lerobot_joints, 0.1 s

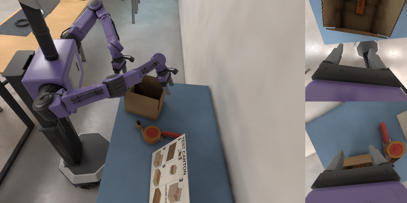R joints 104 -6 64 52 64 88 57, 664 10 245, 42 -20 -89, -42 -91 1, 76. L joints 130 53 55 137 77 81 28, 365 148 245, 11 -5 -99, -43 -90 0, 76. Torso joints 795. Base. Camera 415 -776 1054, 12 64 -76, 99 -11 6
{"right_j1.pos": 103.6, "right_j2.pos": -5.7, "right_j3.pos": 64.3, "right_j4.pos": 51.8, "right_j5.pos": 64.4, "right_j6.pos": 87.5, "right_j7.pos": 57.5, "right_grip.pos": 81, "left_j1.pos": 130.1, "left_j2.pos": 52.8, "left_j3.pos": 55.3, "left_j4.pos": 137.2, "left_j5.pos": 76.6, "left_j6.pos": 80.9, "left_j7.pos": 28.4, "left_grip.pos": 81, "t1.pos": 795.0, "forward.pos": 0.0, "left.pos": 0.0, "turn_left.pos": 0.0}

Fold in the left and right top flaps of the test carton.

{"right_j1.pos": 101.2, "right_j2.pos": -5.7, "right_j3.pos": 64.1, "right_j4.pos": 51.8, "right_j5.pos": 63.8, "right_j6.pos": 85.5, "right_j7.pos": 59.3, "right_grip.pos": 81, "left_j1.pos": 127.1, "left_j2.pos": 52.2, "left_j3.pos": 53.6, "left_j4.pos": 137.2, "left_j5.pos": 72.8, "left_j6.pos": 77.3, "left_j7.pos": 32.0, "left_grip.pos": 81, "t1.pos": 794.7, "forward.pos": -0.1, "left.pos": 0.0, "turn_left.pos": 0.0}
